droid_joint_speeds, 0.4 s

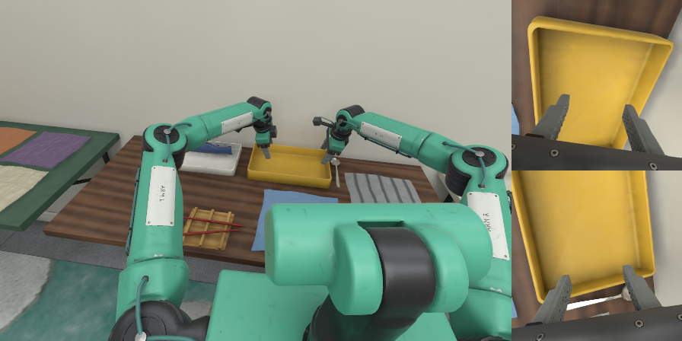R joints 108 20 -113 62 -69 62 -51, 809 -118 112, 31 20 -93, 95 -4 31, 64. L joints 106 18 -111 58 -68 64 -58, 815 100 114, 29 -22 -93, 95 -4 30, 66. Torso joints 471. Base. Camera -71 96 698, 78 5 -62, 9 -100 4

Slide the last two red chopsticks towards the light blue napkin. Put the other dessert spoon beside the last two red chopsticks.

[0.00, 0.00, 0.00, 0.01, 0.00, 0.00, 0.00, 0.42, 0.00, 0.00, 0.00, 0.00, 0.00, 0.00, 0.00, 0.40, 0.000, -0.008, -0.045, 0.000]
